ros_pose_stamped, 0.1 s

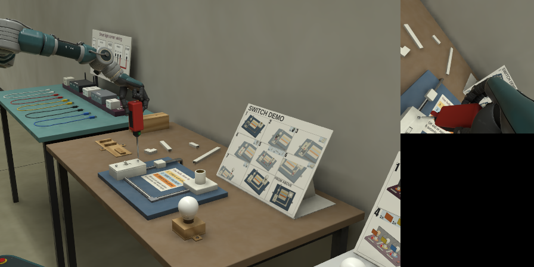R 197 -682 243, -17 -27 -95, 87 -49 -1, 36, tips 16 16 124, 21 66 126, 4 67 125, -10 43 56, -22 42 51. Base. Camera -1173 -1685 688, 84 45 -31, 47 -88 -1
pose: {position: {x: 0.1966, y: -0.6822, z: 0.2429}, orientation: {x: 0.851, y: 0.500, z: -0.141, w: 0.074}}
gripper: {position: 0.0359}
thumb: {thumb_x: 0.0157, thumb_y: 0.0156, thumb_z: 0.1242}
index: {index_x: 0.0213, index_y: 0.0656, index_z: 0.1256}
middle: {middle_x: 0.0038, middle_y: 0.0673, middle_z: 0.1254}
ring: {ring_x: -0.0099, ring_y: 0.0427, ring_z: 0.0558}
little: {little_x: -0.0221, little_y: 0.0423, little_z: 0.0506}
base: {forward: 0.0000, left: 0.0000, turn_left: 0.000}

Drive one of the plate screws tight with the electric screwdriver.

pose: {position: {x: 0.1986, y: -0.6820, z: 0.2434}, orientation: {x: 0.850, y: 0.501, z: -0.149, w: 0.066}}
gripper: {position: 0.0210}
thumb: {thumb_x: 0.0167, thumb_y: 0.0646, thumb_z: 0.1052}
index: {index_x: 0.0199, index_y: 0.0391, index_z: 0.1143}
middle: {middle_x: 0.0055, middle_y: 0.0454, middle_z: 0.1151}
ring: {ring_x: -0.0100, ring_y: 0.0428, ring_z: 0.0557}
little: {little_x: -0.0218, little_y: 0.0424, little_z: 0.0505}
